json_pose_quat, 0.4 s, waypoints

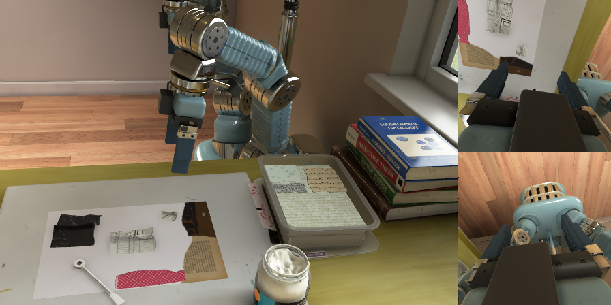R 307 57 881, 0 0 -100, 0 -100 0, 94. L 363 546 865, 14 1 -99, 1 -100 0, 94. Camera 459 1265 1295, -23 -83 -51, -97 22 8
{"right": {"position": [0.307, 0.057, 0.881], "rotation": [0.001, 1.000, -0.001, -0.001], "gripper": 0.094}, "left": {"position": [0.363, 0.546, 0.865], "rotation": [0.002, -0.997, -0.004, -0.071], "gripper": 0.094}}

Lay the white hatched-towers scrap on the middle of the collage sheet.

{"done": true}
